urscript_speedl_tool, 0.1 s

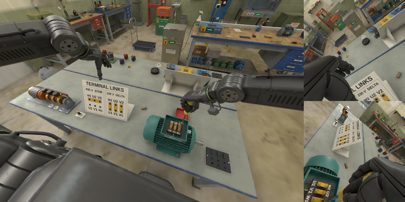R 169 390 281, 5 100 -1, -75 4 66, 21, tips 14 21 104, 18 53 105, 3 56 104, -10 49 102, -23 52 92. L -220 275 412, 0 100 0, -12 0 -99, 81, tips 13 10 103, 18 -89 104, 3 -90 105, -11 -90 102, -24 -88 86. Base. Camera 802, 0 77 64, 100 0 0

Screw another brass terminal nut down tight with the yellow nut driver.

speedl(in_tool([0.002, -0.016, 0.002, -0.01, -0.02, -1.95]), a=5) # right
rq_move(236) # right
set_thumb([0.000, 0.000, 0.000]) # right
set_index([0.000, 0.000, 0.000]) # right
set_middle([0.000, 0.000, 0.000]) # right
set_ring([0.000, 0.000, 0.000]) # right
set_little([0.000, 0.000, 0.000]) # right
speedl(in_tool([0.000, 0.000, 0.000, 0.00, 0.00, 0.00]), a=5) # left
rq_move(0) # left
set_thumb([0.000, 0.000, 0.000]) # left
set_index([0.000, 0.000, 0.000]) # left
set_middle([0.000, 0.000, 0.000]) # left
set_ring([0.000, 0.000, 0.000]) # left
set_little([0.000, 0.000, 0.000]) # left
set_base([0.000, 0.000, 0.00])
